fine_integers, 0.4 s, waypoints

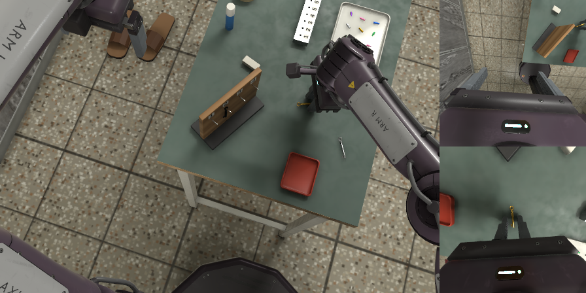R 610 50 16, -4 9 -99, 93 38 0, 20. L 457 412 349, 0 0 -100, 0 -100 0, 110. Camera 192 151 925, 26 7 -96, 31 -95 2
60954,4986,1626,-17049,-25339,-855,1994,45708,41207,34867,31401,-4,-34,11000

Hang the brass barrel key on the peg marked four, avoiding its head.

60865,5047,1044,-17053,-25355,-881,1994,45675,41232,34864,31408,-2,-15,11000
